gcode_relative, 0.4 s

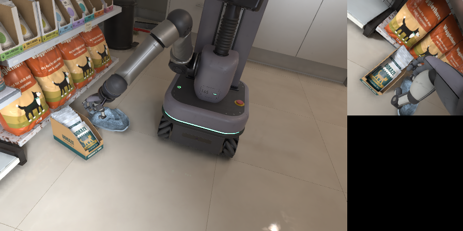R 407 -406 222, 1 0 -100, -27 -96 0, 30, tips 12 10 91, 13 69 91, 5 37 63, -8 34 55. Camera 1085 -10 829, -80 -11 -59, -24 96 16

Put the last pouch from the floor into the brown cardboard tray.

G91 G1 X-0.2 Y0.4 Z0.1 A0.0 B0.0 C0.0 S30.3
